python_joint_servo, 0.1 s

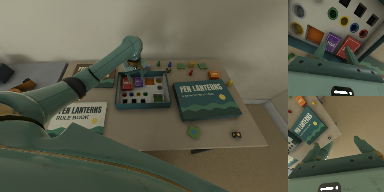R joints 113 -9 81 65 29 136 71, 532 -439 392, 0 0 -100, 0 -100 0, 110. L joints 46 27 -37 90 94 -135 -56, 508 224 68, 1 0 -100, -63 77 -1, 60. Torso joints 341. Base. Camera 129 25 563, 49 20 -85, 37 -93 0
right.servo_j([1.971, -0.159, 1.419, 1.127, 0.510, 2.370, 1.239])
right.gripper.move(0.110)
left.servo_j([0.801, 0.471, -0.650, 1.571, 1.640, -2.355, -0.978])
left.gripper.move(0.060)
torso.move(0.341)
base.move(0.000, 0.000, 0.000)

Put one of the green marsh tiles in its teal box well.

right.servo_j([1.968, -0.160, 1.418, 1.128, 0.513, 2.368, 1.240])
left.servo_j([0.780, 0.577, -0.677, 1.712, 1.748, -2.383, -0.473])
torso.move(0.342)
